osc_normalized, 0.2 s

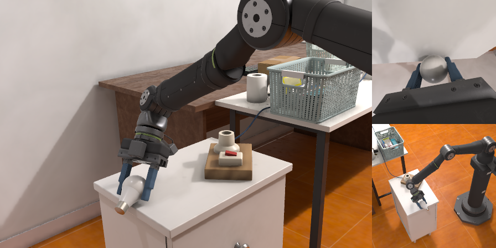R -92 705 22, -56 -22 -80, 37 -93 -1, 55. Camera -519 27 450, 63 71 -32, 74 -67 -4

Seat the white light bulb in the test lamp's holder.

[0.006, -0.001, 0.087, 0.041, 0.003, 0.036, 0.06]
